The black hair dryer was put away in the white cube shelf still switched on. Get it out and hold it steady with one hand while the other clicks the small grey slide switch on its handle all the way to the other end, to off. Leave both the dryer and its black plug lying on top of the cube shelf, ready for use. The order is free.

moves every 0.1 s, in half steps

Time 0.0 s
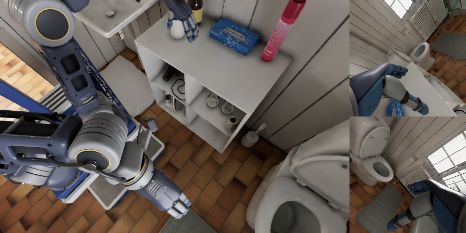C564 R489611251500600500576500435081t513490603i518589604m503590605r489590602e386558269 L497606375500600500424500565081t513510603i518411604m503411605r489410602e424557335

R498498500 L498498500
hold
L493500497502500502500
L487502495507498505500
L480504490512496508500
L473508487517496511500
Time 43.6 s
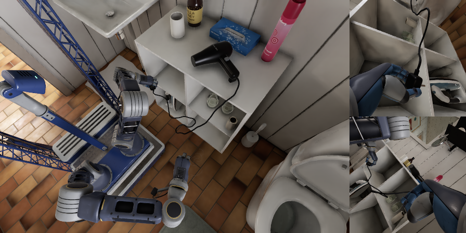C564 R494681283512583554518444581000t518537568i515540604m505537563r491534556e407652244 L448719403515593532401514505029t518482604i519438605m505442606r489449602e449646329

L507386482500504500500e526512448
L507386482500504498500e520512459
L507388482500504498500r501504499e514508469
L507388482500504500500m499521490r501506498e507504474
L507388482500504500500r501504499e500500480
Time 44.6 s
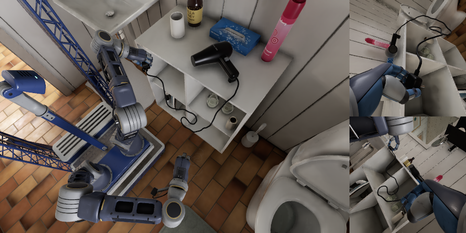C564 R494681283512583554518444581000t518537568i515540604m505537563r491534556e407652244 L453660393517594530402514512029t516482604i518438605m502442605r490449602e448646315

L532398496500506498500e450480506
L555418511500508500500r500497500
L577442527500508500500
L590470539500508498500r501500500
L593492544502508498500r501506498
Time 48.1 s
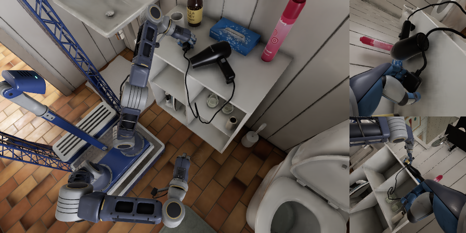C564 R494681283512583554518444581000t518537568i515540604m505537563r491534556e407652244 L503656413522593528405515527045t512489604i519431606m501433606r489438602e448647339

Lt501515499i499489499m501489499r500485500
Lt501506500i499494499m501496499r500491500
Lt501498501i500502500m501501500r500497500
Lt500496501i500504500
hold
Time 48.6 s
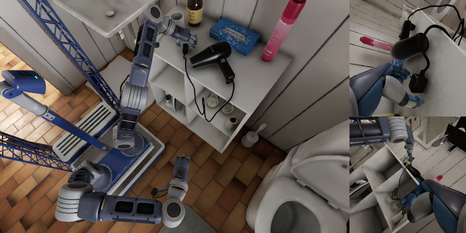C564 R494681283512583554518444581000t518537568i515540604m505537563r491534556e407652244 L502656413522594528405515527058t513496605i518426605m503426605r489426602e448647339

Lt500498500
hold
hold
L496490499
L493474495
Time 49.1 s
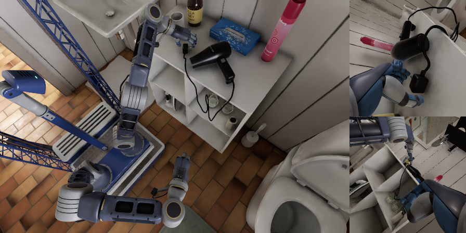C564 R494681283512583554518444581000t518537568i515540604m505537563r491534556e407652244 L502655413522594528405515527056t513495604i518427605m503426605r489426602e448647339

L490460490
L489454488e498500509
L480450482e493498504
L470450473
L458452464
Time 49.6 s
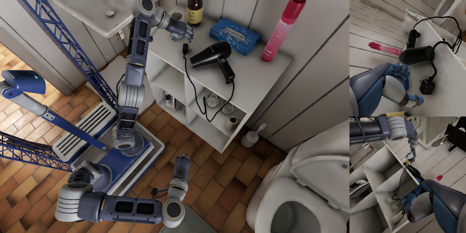C564 R494681283512583554518444581000t518537568i515540604m505537563r491534556e407652244 L497642408522593528405515527056t513495604i518427605m503426605r489426602e445646340

L448460454500500500500
L438464447
L434466446e437476450
L437468450e440482455
L443472452e454488463
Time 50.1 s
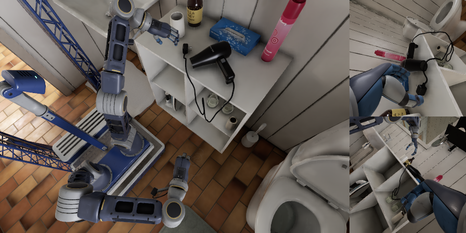C564 R494681283512583555518444581000t518537568i515540604m505537563r491534556e407652244 L481633394522593528405515527056t513495604i518427605m503426605r489426602e430640329

L453478461
L465484470
L476488482
hold
hold
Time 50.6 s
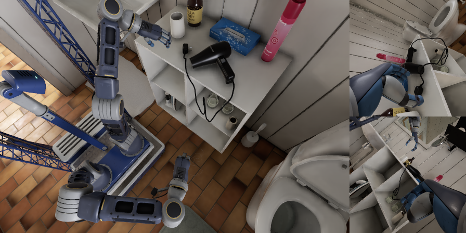C564 R494681283512583554518444581000t518537568i515540604m505537563r491534556e407652244 L475630389522593528405515527056t513495604i518427605m503426605r489426602e428639324

hold
hold
L498498500
hold
hold
hold
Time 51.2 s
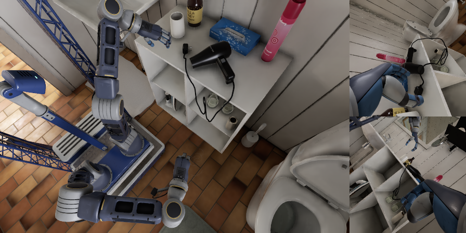C564 R494681283512583554518444581000t518537568i515540604m505537563r491534556e407652244 L475630389522594528405514527056t513495604i518427605m503426605r489426602e428639324

hold
hold
hold
hold
hold
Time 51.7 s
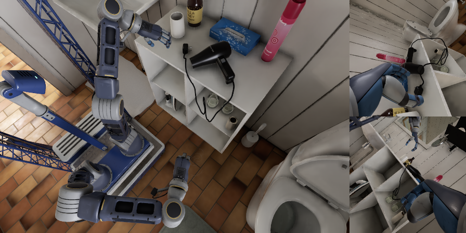C564 R494681283512583554518444581000t518537568i515540604m505537563r491534556e407652244 L475630389522594528405514527056t513495604i518427605m503426605r489426602e428639324

hold
hold
hold
hold
hold
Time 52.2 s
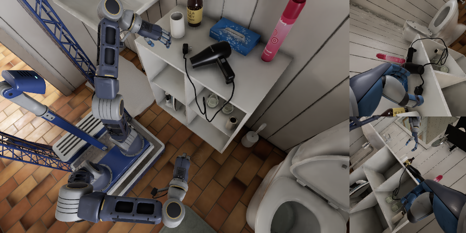C564 R494681283512583554518444581000t518537568i515540604m505537563r491534556e407652244 L475630389522594528405514527056t513495604i518427605m503426605r489426602e428639324

done
